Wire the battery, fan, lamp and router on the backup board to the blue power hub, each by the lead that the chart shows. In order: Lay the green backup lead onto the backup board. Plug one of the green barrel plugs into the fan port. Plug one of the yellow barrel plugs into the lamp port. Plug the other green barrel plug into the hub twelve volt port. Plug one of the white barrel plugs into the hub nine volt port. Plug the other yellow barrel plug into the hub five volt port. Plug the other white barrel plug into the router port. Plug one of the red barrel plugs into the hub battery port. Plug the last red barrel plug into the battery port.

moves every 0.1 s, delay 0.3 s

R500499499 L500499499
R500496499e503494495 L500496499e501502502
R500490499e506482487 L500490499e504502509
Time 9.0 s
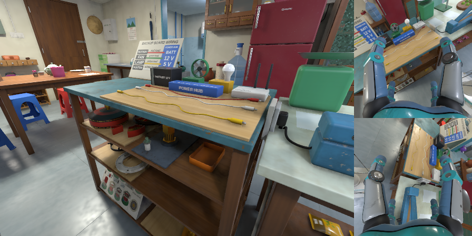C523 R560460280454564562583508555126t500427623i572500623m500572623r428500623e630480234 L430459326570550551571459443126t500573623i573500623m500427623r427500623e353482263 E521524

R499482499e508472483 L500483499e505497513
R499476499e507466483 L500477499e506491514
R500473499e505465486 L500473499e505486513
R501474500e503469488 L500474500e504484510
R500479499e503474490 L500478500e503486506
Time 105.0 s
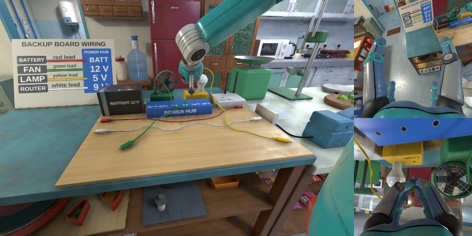C528 R511534400507560580430446547005t500495625i508500625m500514623r486500622e568462348 L386457213484550585582458540126t500573623i573500623m500427623r427500623e395488123 E456528

R500501501
R500504504
R501509508499500500500
R501513511
R500514510
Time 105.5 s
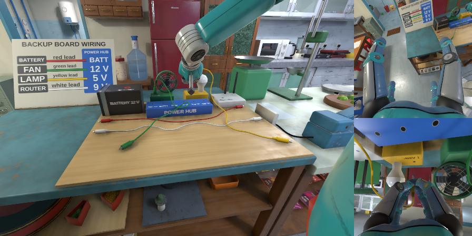C528 R511535401507560579430446547005t500495625i508500625m500514623r486500622e568462348 L386457213484550585582458540126t500573623i573500623m500427623r427500623e395488123 E456528

R500512507500499501500
R500510503
R501508501
R501507500
R501505500
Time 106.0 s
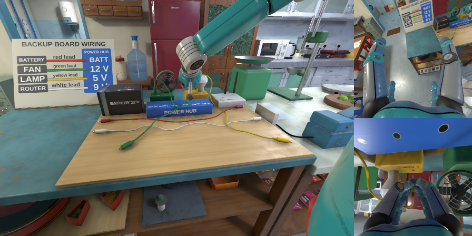C528 R511542405506561579430446547005t500495625i508500625m500514623r486500622e566466349 L386457213484550585582458540126t500573623i573500623m500427623r427500623e395488123 E456528

R500502499
R500502499
hold
hold
R501504501
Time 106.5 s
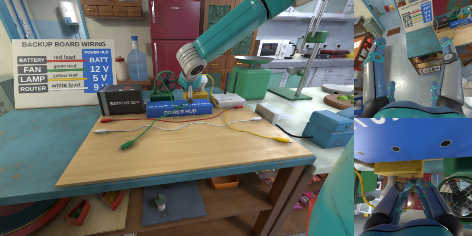C528 R511545405506561579430446547005t500495625i508500625m500514623r486500622e565469349 L386457213484550585582458540126t500573623i573500623m500427623r427500623e395488124 E456528

R501508500499500501500
R501510500
R501511500
R501509500
hold
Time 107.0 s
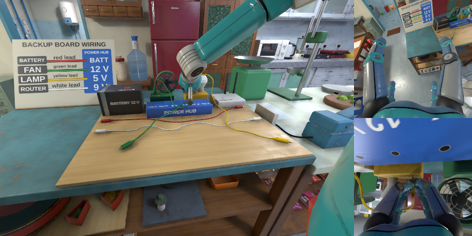C528 R511546406505561579431445547005t500496624i508500625m500514623r486500622e565469349 L386457213484550585582458540126t500573623i573500623m500427623r427500623e395488124 E456528

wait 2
R501503500
R501500500
R501498500
R501496500
hold
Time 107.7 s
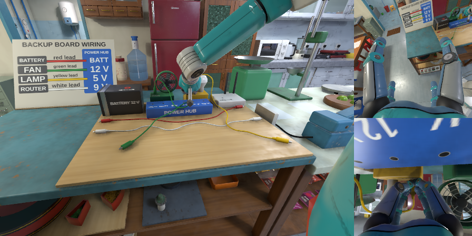C528 R511547405505561579431445547004t500496624i507500625m500514623r485500622e565470349 L386457213484550585582458540126t500573623i573500623m500427623r427500623e395488124 E456528

hold
hold
hold
hold
R501497500
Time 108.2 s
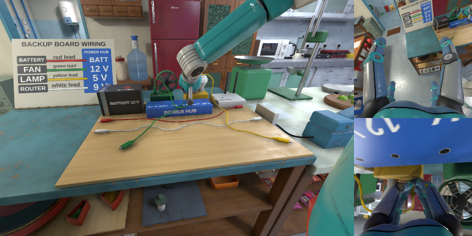C528 R511546405505562578431446547004t500496624i508500625m500513623r486500622e565469349 L386457213484550585582458540126t500573623i573500623m500427623r427500623e395488123 E456528

R501496500
hold
R501498500
hold
hold
R500498499
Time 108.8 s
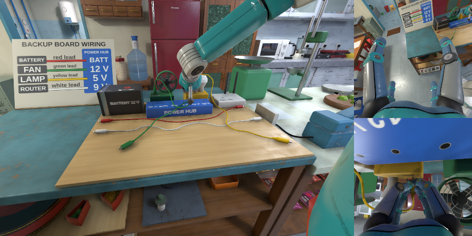C528 R511545405505562579431445547004t500496624i508500625m500514623r485500622e565469349 L386457213484550585582458540126t500573623i573500623m500427623r427500623e395488123 E456528

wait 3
R500497499
R500493499e499493499
R500489499500501500500
R497486495498502502500
R493486490496504503500
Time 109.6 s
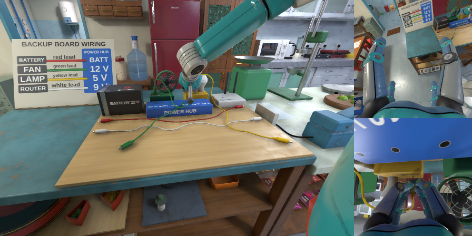C528 R511545405505562578431446547005t500496624i508500625m500514623r485500622e565469349 L386457213484550585582458540126t500573623i573500623m500427623r427500623e395488123 E456528

R487488484495507505500
R481491479493509507500
R478493475491510509500
R477494472490512510500
R476496470490512510500
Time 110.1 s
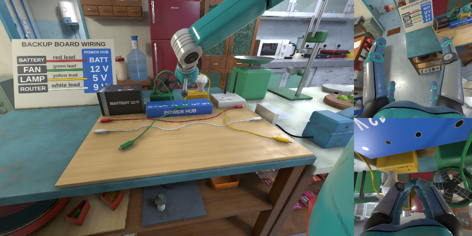C528 R507539400507567574438445556004t500496624i508500625m500514623r485500622e564465349 L386457213484550585582458540126t500573623i573500623m500427623r427500623e395488123 E456528

R476497471490512510500e482500501
R476498471490512510500e483500501
R476498471490512510500e484501500
R477500471490512510500
R477501472490512509500
